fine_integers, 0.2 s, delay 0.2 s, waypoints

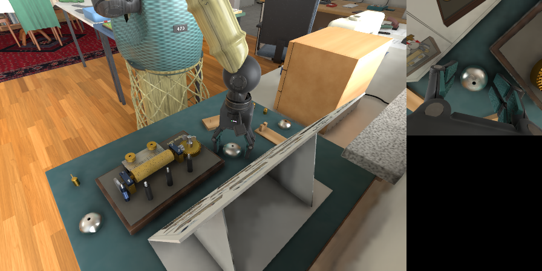R 696 -63 20, -1 0 -100, -71 -70 1, 78. Base. Camera 1069 -358 470, -67 35 -65, 47 88 -1
69613,-6343,1963,28919,-12113,-95,7754,0,0,0

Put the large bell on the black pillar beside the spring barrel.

69638,-6279,1619,28842,-12233,-24,7752,-5,8,2
